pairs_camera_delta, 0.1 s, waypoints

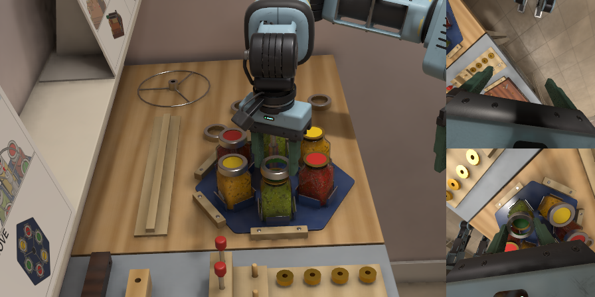R 92 26 1161, 6 82 57, -89 -21 41, 53. L 338 42 874, 6 82 57, 67 39 -64, 110. Base. Camera 805, -6 -82 -57

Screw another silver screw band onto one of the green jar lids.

R: position x=+0 y=+13 z=+10 rotation rx=+0.2 ry=+0.8 rz=+0.2 grip=-9 | L: position x=+0 y=+0 z=+0 | base forward=+0 left=+0 turn_left=+0.0
